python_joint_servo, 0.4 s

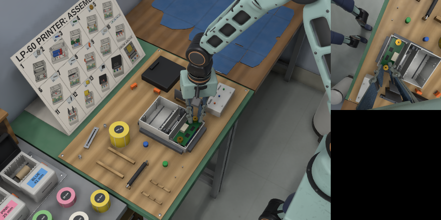R joints 27 37 19 116 -23 31 -121, 455 -78 53, 0 0 -100, 77 64 0, 17. Torso joints 400. Base. Camera 120 628 1093, 32 -52 -79, -85 -53 0
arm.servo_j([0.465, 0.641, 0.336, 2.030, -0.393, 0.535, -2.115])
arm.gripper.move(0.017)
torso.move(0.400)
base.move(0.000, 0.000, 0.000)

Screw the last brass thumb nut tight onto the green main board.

arm.servo_j([0.398, 0.632, 0.257, 2.030, -0.305, 0.517, -1.865])
arm.gripper.move(0.012)
